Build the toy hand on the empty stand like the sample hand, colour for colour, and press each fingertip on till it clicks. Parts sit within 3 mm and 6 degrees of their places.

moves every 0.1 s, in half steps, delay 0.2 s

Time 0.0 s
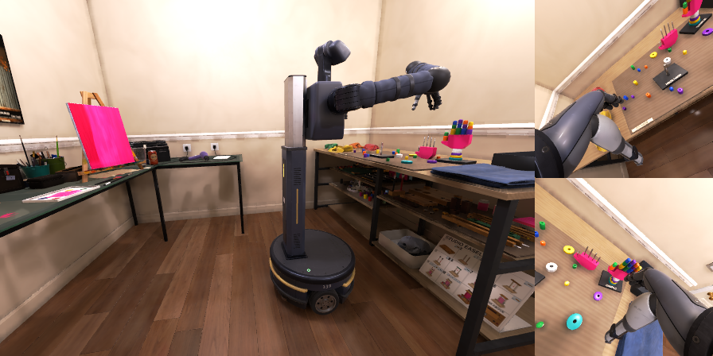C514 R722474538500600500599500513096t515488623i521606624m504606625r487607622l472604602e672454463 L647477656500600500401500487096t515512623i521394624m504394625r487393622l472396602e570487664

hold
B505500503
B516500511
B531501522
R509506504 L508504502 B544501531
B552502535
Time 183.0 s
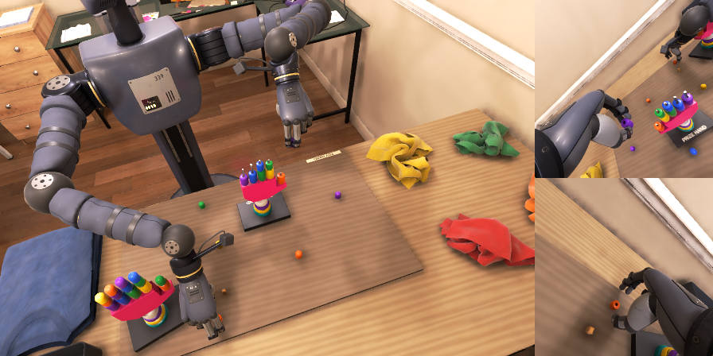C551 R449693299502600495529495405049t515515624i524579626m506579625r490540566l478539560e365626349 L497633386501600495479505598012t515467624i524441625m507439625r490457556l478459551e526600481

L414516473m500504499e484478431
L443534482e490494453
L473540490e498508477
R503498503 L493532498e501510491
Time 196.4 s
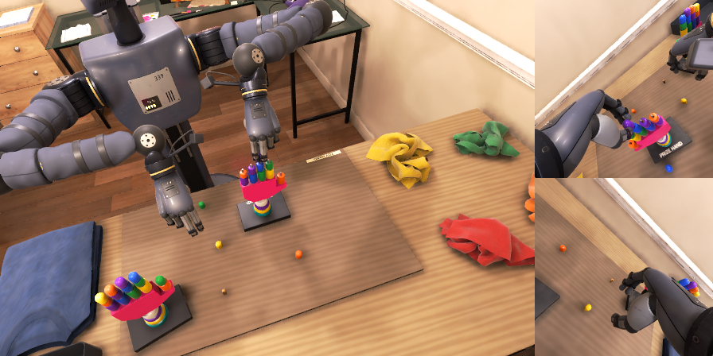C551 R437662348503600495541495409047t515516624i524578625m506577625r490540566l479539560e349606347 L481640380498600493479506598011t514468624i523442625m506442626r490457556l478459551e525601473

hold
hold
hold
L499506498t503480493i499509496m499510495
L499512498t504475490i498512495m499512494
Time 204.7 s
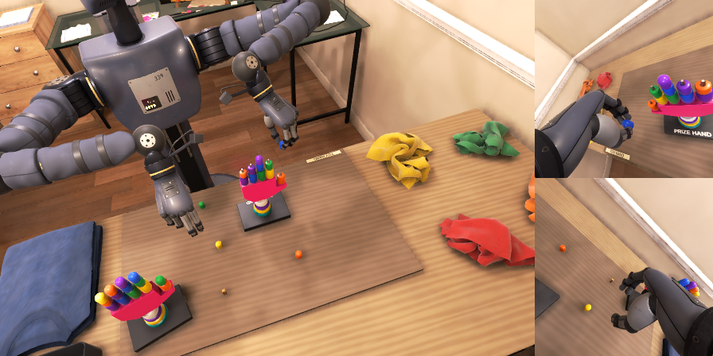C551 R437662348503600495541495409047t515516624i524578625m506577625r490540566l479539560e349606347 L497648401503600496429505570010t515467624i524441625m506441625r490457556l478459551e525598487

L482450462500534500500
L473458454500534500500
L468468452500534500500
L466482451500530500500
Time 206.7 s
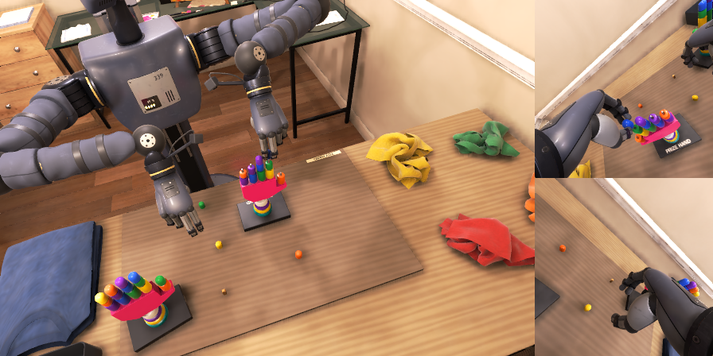C551 R437662348503600495541495409047t515516624i524578625m506577625r490540566l479539560e349605347 L486639382501600494471506595010t514467624i523441625m506441625r490457556l478459551e524595476

L500512500
L500512500
L498508501
hold
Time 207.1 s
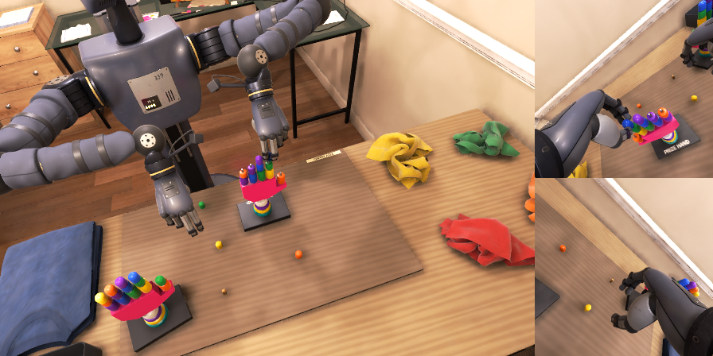C551 R437662348503600495541495409047t515516624i524578625m506577625r490540566l479539560e349605347 L486642382500600493471506595010t514467624i523441625m506441625r490457556l478459551e525596477

hold
hold
L500506500t502484495i499509497m500508496
L500512500t503475490i498513495m500512494
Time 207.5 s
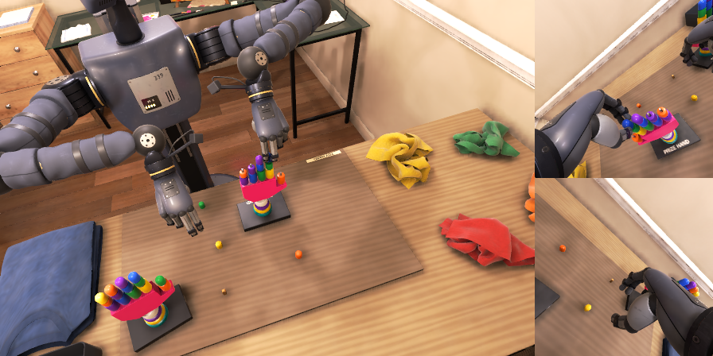C551 R437662348503600495541495409047t515516624i524578625m506577625r490540566l479539560e349605347 L486642382500600493471507595010t514467624i523442625m506441625r490457556l478459551e525596477

L500516500t504474490i497514495m500513494
L497522499i497513495
L497528499m499512495
L498532501
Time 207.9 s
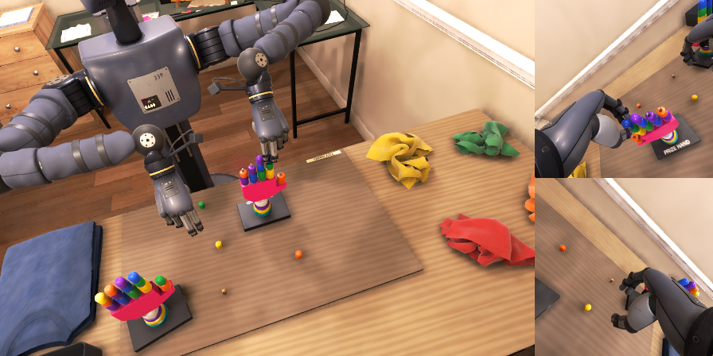C551 R437662349503600495541495409047t515516624i524578625m506577625r490540566l479539560e349605347 L486643382500600492471508595009t514467624i523443625m507442625r490457556l478459551e525597477

L500532500
L499528498
L498518501
L498510501
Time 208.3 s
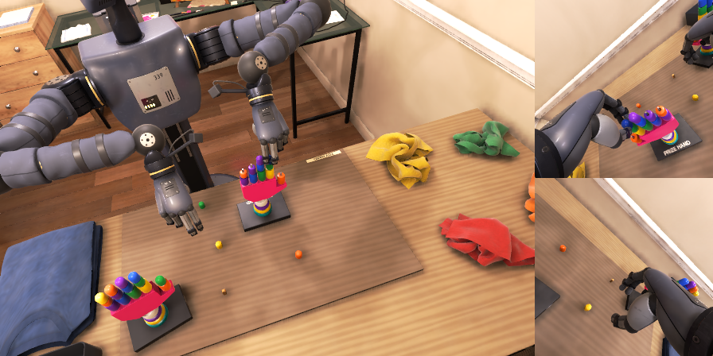C551 R437662349503600495541495409047t515516624i524578625m506577625r490540566l479539560e349605347 L486645382500600491471508595009t513466624i523443625m506442625r490457556l478459551e525597476

L500504500
L500500500
L500498500
Lt504474489m499513494
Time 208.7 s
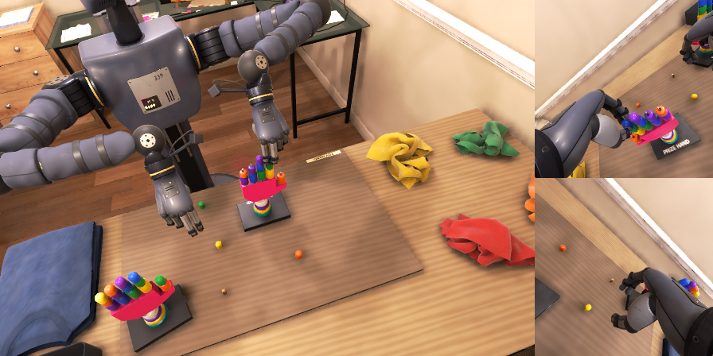C551 R437662348503600495541495409047t515516624i524578625m506577625r490540566l479539560e349606347 L486644382500600493471507595009t513466624i523442625m506442625r490457556l478459551e525597477

hold
hold
Lt502486496i499507498m500506497
L501498502t500501500i500501500m501500500
Lt500502500i500499500m501498500
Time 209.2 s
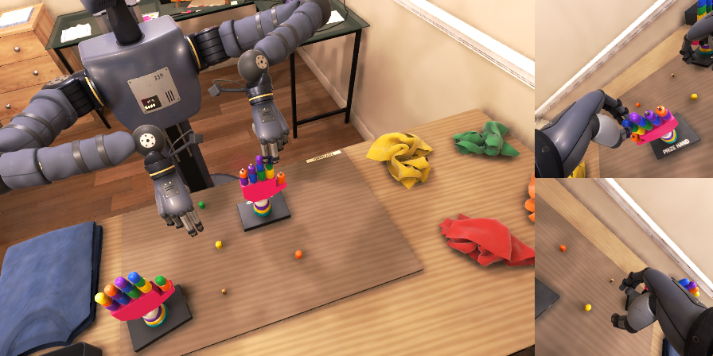C551 R437662348503600495541495409047t515516624i524578625m506577625r490540566l479539560e349605347 L486644382500600493471506595009t514466624i524442625m505442625r490457556l478459551e525597476

L500494500t500503500i499498500m501497500
L498474501t500503500i499496500m500496500e494482502
L494452502t500507500i500491500m500492500r500501502l500501501
L479442512t501515500i500484500m500484500r500503503l501503503
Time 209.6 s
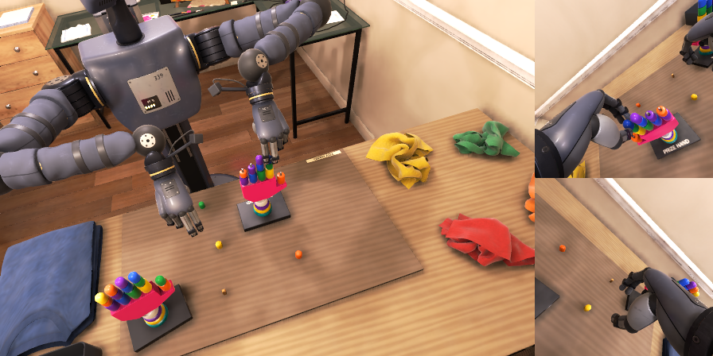C551 R437662348503600496541495409047t515516624i524578625m506577625r490540566l479539560e349606347 L486642382499600493471506595016t514470624i523439626m506439625r490457556l478459551e524595477

L463448521t501513500i500486500r500501505l501502505
L445476525502502499500i500491500r500501503
L433510526r500500502
L426542517r500499504l500499503
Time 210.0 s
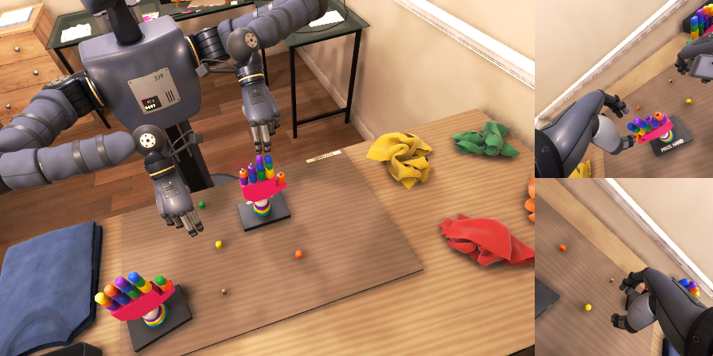C551 R437662348503600495541495409047t515516624i524578625m506577625r490540566l479539560e349606347 L478632386500600493471506596045t514483624i523424626m506424625r490459560l479461555e523590476

L425564509502502499500r500500504e487488445
L427574504m501499500l500500503e483492432
L429576504500502500500e481502422
L432578500500502500500r500501501e476512413
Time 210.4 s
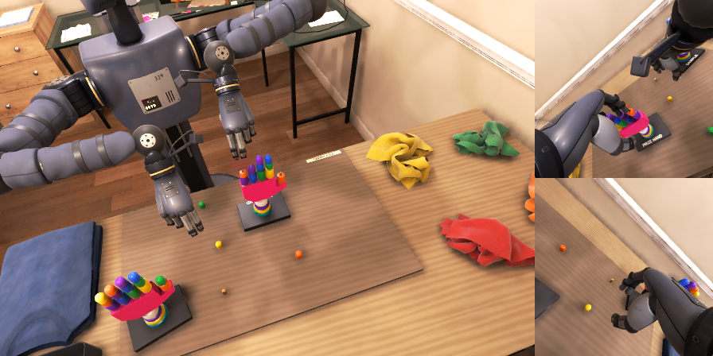C551 R437662348503600495541495409047t515516624i524578625m506577625r490540566l479539560e349606347 L462644389500600494472506596047t514485624i523423626m506423625r490459564l478460558e520588464

L434580500r500501501e470520407
L435580497502502499500e465530404
L435580497r500500501e460540404
L436582499500502500500e453546406
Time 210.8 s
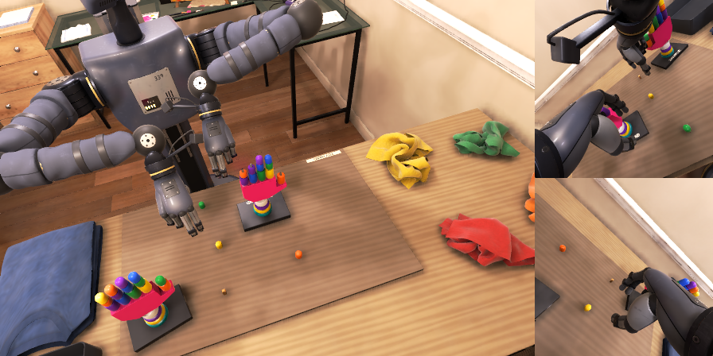C551 R437662348503600495541495409047t515516624i524578625m506577625r490540566l479539560e349606347 L447662388501600495474505596047t514485624i523423626m507422625r490460566l478461559e513592444

L436580499e444552412
L438580498500502500500e443560420
L442578497e445562432
L455564499
